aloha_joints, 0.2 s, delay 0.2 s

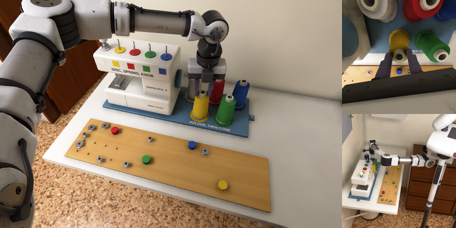R joints -44 97 100 92 -96 -80 -79, 789 -17 132, 0 0 -100, 51 -86 0, 34. Torso joints 657. Base. Camera 324 -201 588, 54 37 -76, 55 -83 -1
[-0.760, 1.687, 1.738, 1.612, -1.681, -1.400, -1.372, 0.31, 0.657, 0.000, 0.000, 0.000]

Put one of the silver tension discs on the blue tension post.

[-0.764, 1.706, 1.712, 1.620, -1.700, -1.425, -1.377, 0.31, 0.657, 0.000, 0.000, 0.000]
